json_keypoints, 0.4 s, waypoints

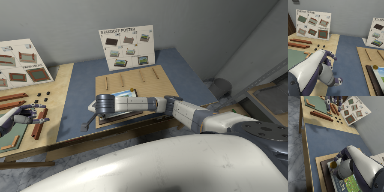R 389 162 69, 0 0 -100, 70 71 0, 17, tips 15 24 124, 17 67 126, 7 44 69, -10 42 62, -22 41 56. L 428 401 150, 28 -58 -77, -90 -44 0, 38, tips 11 -9 124, 21 -88 125, 5 -36 72, -9 -34 63, -20 -35 59. Base. Head -15 56. Camera 118 -18 584, 54 -14 -83, -26 -97 0
{"right": {"points": [389.3, 161.7, 188.8, 376.4, 149.3, 68.8, 402.2, 175.3, 68.9], "thumb": [14.9, 23.9, 124.5], "index": [17.0, 66.8, 126.2], "middle": [6.7, 44.3, 69.4], "ring": [-9.8, 42.0, 61.9], "little": [-21.8, 41.0, 56.0]}, "left": {"points": [393.5, 470.3, 241.9, 401.7, 388.4, 150.0, 453.5, 413.7, 150.1], "thumb": [11.2, -9.3, 124.0], "index": [21.3, -88.0, 125.0], "middle": [5.3, -35.8, 72.0], "ring": [-9.0, -34.4, 63.0], "little": [-20.3, -35.1, 58.7]}, "base": [0.0, 0.0, 0.000], "head": [-0.262, 0.979]}

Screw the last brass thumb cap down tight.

{"right": {"points": [389.5, 161.6, 189.8, 381.1, 153.8, 69.8, 397.8, 170.6, 69.8], "thumb": [1.9, 34.0, 124.7], "index": [29.6, 56.8, 125.9], "middle": [6.6, 44.1, 68.4], "ring": [-9.8, 42.0, 61.6], "little": [-21.4, 41.0, 55.3]}, "left": {"points": [394.6, 469.6, 241.6, 402.2, 387.7, 149.7, 453.7, 412.7, 149.5], "thumb": [11.4, -9.3, 123.5], "index": [21.0, -87.6, 125.7], "middle": [5.4, -35.6, 72.4], "ring": [-9.1, -33.9, 63.8], "little": [-19.7, -35.2, 58.6]}, "base": [0.0, 0.5, 0.000]}
